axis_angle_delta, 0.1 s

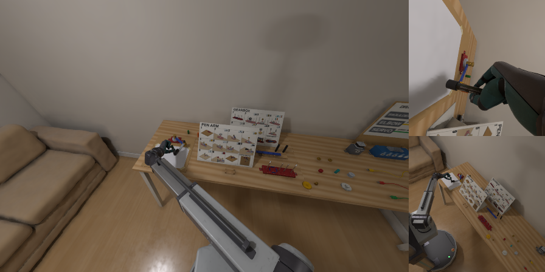R 648 512 136, 54 -60 -58, 77 63 6, 0, tips 15 35 122, 16 62 122, 7 33 70, -8 29 64, -17 31 57. Base. Camera 35 186 872, 72 11 -68, 16 -99 0

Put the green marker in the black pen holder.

position: 0.2 -0.1 -0.4; rotation: 0.33 0.93 0.16 3.3; thumb: 0.1 0.9 -0.3; index: 0.1 -0.9 -0.2; middle: 0.0 0.0 0.0; ring: 0.0 0.0 -0.1; little: 0.1 0.0 0.1
base: 0.0 0.0 0.0
